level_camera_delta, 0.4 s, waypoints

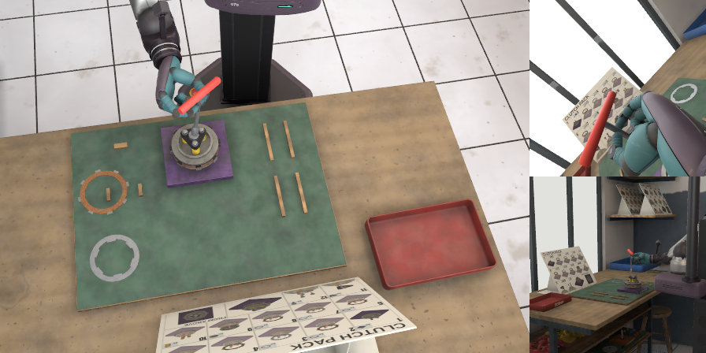R -81 903 565, 82 10 -56, -56 -5 -83, 0, tips 17 35 106, 19 55 108, 6 44 64, -10 42 57, -22 41 52. Base. Camera 1949, 4 90 42, 100 -4 0

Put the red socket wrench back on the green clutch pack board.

R500502455512450541500t501502499i501496498m500500501r500500500l500500500 B500500500
